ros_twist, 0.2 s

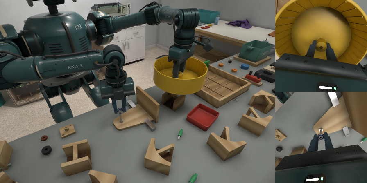R 510 -2 83, 1 -1 -100, 47 88 0, 20. L 580 245 162, 0 0 -100, 12 -99 0, 32. Base. Camera 880 -225 477, -61 52 -59, 66 75 -2

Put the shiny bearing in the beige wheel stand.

right_twist: {linear: {x: 0.005, y: 0.001, z: -0.016}, angular: {x: 0.00, y: 0.00, z: 0.22}}
right_gripper: {position: 0.011}
left_twist: {linear: {x: 0.000, y: 0.000, z: 0.000}, angular: {x: 0.00, y: 0.00, z: 0.00}}
left_gripper: {position: 0.020}
cmd_vel: {linear: {x: 0.000, y: 0.000}, angular: {z: 0.00}}
